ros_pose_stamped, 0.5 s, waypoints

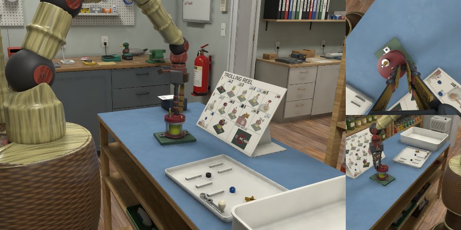R 664 209 129, 0 0 -100, 76 65 0, 16. Camera -143 -969 553, 53 79 -30, 84 -55 2
pose: {position: {x: 0.6643, y: 0.2087, z: 0.1291}, orientation: {x: -0.421, y: -0.907, z: -0.001, w: 0.002}}
gripper: {position: 0.0162}

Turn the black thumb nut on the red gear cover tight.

pose: {position: {x: 0.6643, y: 0.2083, z: 0.1291}, orientation: {x: -0.830, y: -0.558, z: 0.001, w: 0.003}}
gripper: {position: 0.0092}
